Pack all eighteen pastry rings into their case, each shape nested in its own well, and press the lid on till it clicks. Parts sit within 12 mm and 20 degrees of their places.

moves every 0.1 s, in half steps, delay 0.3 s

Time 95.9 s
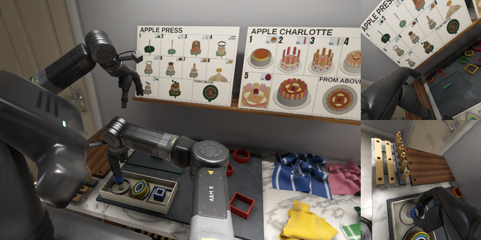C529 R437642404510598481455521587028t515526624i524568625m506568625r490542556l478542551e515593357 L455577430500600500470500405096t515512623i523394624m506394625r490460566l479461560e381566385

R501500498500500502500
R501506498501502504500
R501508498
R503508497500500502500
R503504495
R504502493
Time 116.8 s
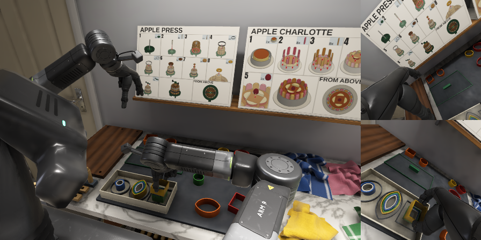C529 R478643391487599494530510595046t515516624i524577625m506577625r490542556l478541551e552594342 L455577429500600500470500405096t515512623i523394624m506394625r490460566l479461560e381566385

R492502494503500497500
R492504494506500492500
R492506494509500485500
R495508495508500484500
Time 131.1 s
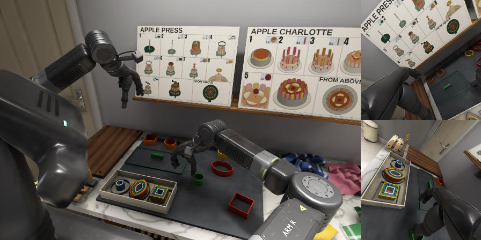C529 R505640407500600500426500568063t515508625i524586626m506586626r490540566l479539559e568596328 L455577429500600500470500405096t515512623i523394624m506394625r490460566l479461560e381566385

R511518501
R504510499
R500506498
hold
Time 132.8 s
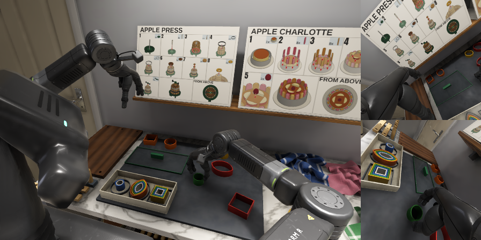C529 R514650410500600500432500574047t515516624i524577625m506577625r490540566l479539559e569601325 L455577429500600500470500405096t515512623i523394624m506394625r490460566l479461560e381566385

hold
hold
R500500498t500505500i500495500m500495500
hold
R498500499t500505500i500495500m500495500
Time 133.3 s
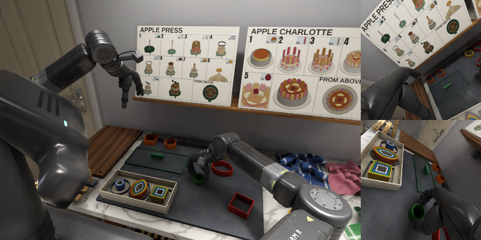C529 R514652410500600500432500574048t515515624i524578625m506579625r490540566l479539560e569602325 L455577429500600500470500405096t515512623i523394624m506394625r490460566l479461560e381566385

R498500499t500505500i500495500m500495500
Rt500499500i499500500m500495500
R500494498t500503500i499499500m500499500
R500482498t501510498i499496499m500497498r500500498l500500498
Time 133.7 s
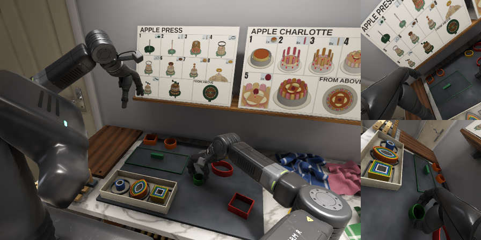C529 R514652410500600500432500574039t515519625i524573625m506573625r490540566l479539560e569602325 L455577429500600500470500405096t515512623i523394624m506394625r490460566l479461560e381566385

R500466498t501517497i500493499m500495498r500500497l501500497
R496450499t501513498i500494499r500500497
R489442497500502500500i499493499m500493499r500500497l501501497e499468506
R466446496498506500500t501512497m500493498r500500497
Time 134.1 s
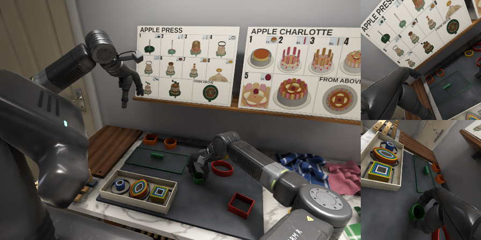C529 R514650410500600500432500574037t515520624i523572625m506572625r490540565l479539559e569601325 L455577429500600500470500405096t515512623i523394624m506394625r490460566l479461560e381566385

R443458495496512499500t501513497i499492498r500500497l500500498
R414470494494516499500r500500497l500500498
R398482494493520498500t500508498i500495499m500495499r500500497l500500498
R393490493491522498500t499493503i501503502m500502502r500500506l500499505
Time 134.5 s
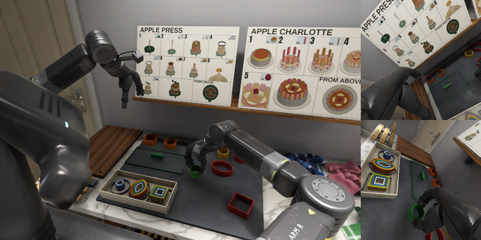C529 R509640409500600499434501576027t516527623i523568625m506568624r490540561l479540555e569596327 L455577429500600500470500405096t515512623i523394624m506394625r490460566l479461560e381567385

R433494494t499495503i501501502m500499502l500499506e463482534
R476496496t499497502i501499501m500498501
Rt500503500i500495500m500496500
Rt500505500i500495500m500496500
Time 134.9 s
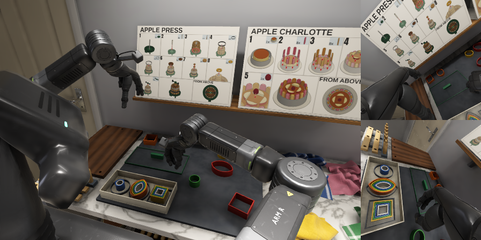C529 R489636408501600493446506584019t516531623i523565625m506565624r490540563l479539557e560591336 L455577429500600500470500405096t515512623i523394624m506394625r490460566l479461560e381566385

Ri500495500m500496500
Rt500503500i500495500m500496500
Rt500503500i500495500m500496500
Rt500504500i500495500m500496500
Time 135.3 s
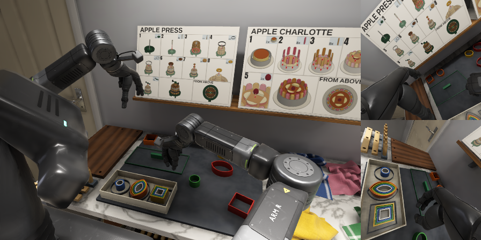C529 R488636408501600493446506584013t515533624i524561625m506561625r490540566l479539560e558590337 L455577429500600500470500405096t515512623i523394624m506394625r490460566l479461560e381566385

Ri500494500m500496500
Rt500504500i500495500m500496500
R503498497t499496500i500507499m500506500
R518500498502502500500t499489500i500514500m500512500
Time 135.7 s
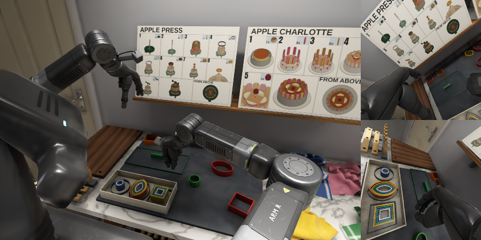C529 R488636408501600493446506584002t516537624i524554626m506555625r490540566l479539560e558590337 L455577429500600500470500405096t515512623i523394624m506394625r490460566l479461560e381566385

R536504495504504499500t500484500i501518500m500517500
R558510494506508501500t500482500i500519500m500517500
R570516493506508501500t500487500m500513500
R573522494506508501500
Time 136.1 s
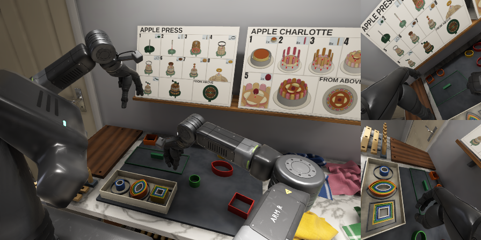C529 R492637408501600494447505585022t515528624i524565626m506566625r490540566l479539560e561590335 L455577430500600500470500405096t515512623i523394624m506394625r490460566l479461560e381566385

R563524495506508501500
R544524495
R524520496502502500500
R510516498
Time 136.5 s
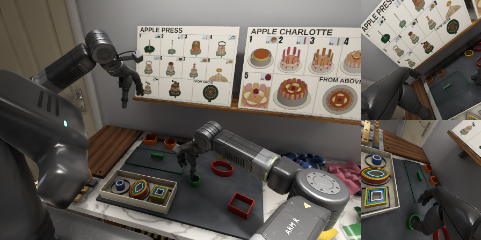C529 R506641407500600499453501588047t515516624i524578625m506578625r490540566l479539560e569594327 L455577429500600500470500405096t515512623i523394624m506394625r490460566l479461560e381566385

R502510500e500498500
R500504500
R498500499
hold
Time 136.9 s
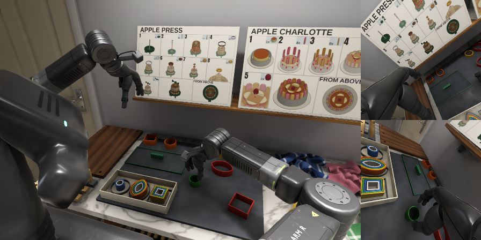C529 R510645407500600500453500589048t515515624i524578625m506579625r490540566l479539560e570596324 L455577429500600500470500405096t515512623i523394624m506394625r490460566l479461560e381566385

hold
R500510498
R500522498
R500526498
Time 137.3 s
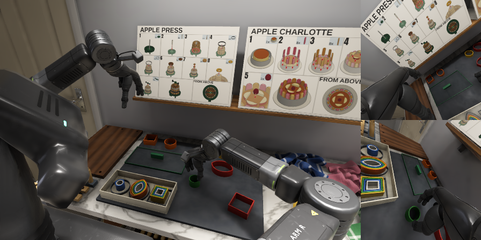C529 R510646407500600500453500589048t515515624i524578625m506579625r490540566l479539560e570595325 L455577429500600500470500405096t515512623i523394624m506394625r490460566l479461560e381566385

R500520498
R500514498
R500506498
hold
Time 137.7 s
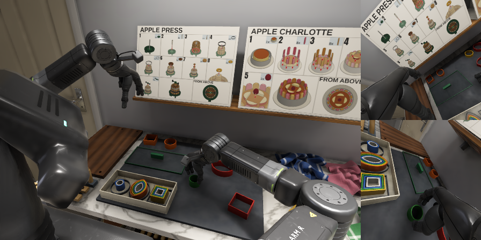C529 R510650407500600500453500588048t515515624i524578625m506579625r490540566l479539560e570597325 L455577429500600500470500405096t515512623i523394624m506394625r490460566l479461560e381566385

hold
R500498498
hold
Rt500504500i500497500m500498500
Rt500506500i500495500m500495500
R500500498
Rt500504500i500495500m500495500
